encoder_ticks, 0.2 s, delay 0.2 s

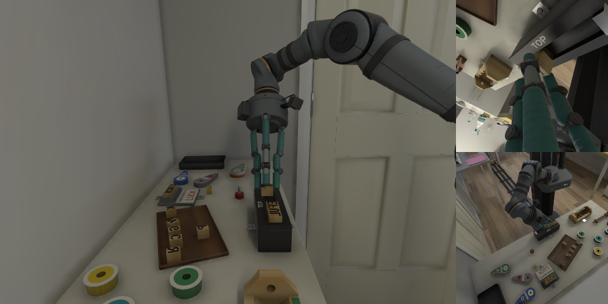R joints 45 -7 46 63 -16 120 -85, 514 -227 114, -6 59 -80, 3 -80 -59, 30. Torso joints 663. Base. Camera 459 311 320, 24 -94 -25, -97 -24 -4
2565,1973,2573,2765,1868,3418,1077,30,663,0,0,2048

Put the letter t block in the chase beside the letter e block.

2587,1952,2633,2701,1815,3503,943,25,663,0,0,2048
